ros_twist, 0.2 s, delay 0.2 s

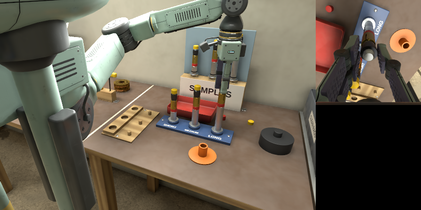R 630 -276 955, 0 0 -100, -94 -35 0, 27. Base. Camera -61 -374 1236, 80 38 -47, 43 -90 -1

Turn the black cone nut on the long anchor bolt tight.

twist: {linear: {x: -0.001, y: -0.003, z: -0.001}, angular: {x: 0.00, y: 0.00, z: 2.06}}
gripper: {position: 0.037}
cmd_vel: {linear: {x: 0.000, y: 0.000}, angular: {z: 0.00}}
